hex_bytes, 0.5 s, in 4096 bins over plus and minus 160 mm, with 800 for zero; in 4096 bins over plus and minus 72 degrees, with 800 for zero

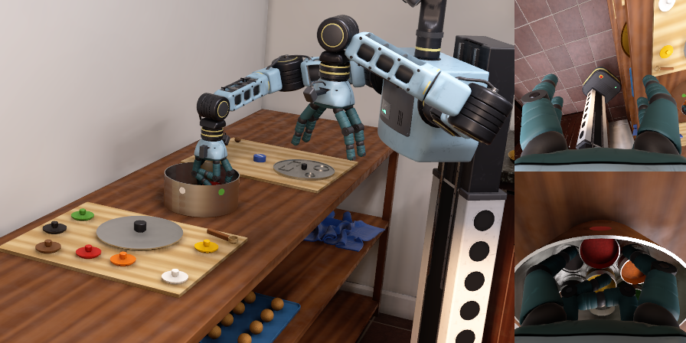R -84 716 2082, 0 100 0, 90 0 -44, 60, tips 19 -39 131, 19 38 131, -19 -19 83, -19 8 117. L 169 429 1544, 1 100 0, -78 0 63, 112, tips 19 66 131, 19 -66 131, -19 -66 131, -19 66 131. Base. Camera 1536, 2 30 95, 100 -6 0

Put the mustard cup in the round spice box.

89E7BB46A8067FC8D275C8008008008008008008008008008007CB824800800800800800800000800800800800800800800800800800800800800800800
